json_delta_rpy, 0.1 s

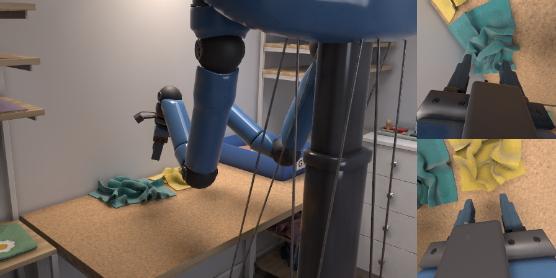R 529 -84 156, 35 1 -94, 1 -100 0, 46. L 543 98 180, 38 0 -92, -76 56 -31, 52. Base. Camera -687 897 615, 74 -62 -26, -64 -77 1

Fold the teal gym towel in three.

{"right": {"position": {"x": -0.3, "y": 0.0, "z": 0.2}}, "base": {"forward": -2.0, "left": 19.7, "turn_left": 0.7}}
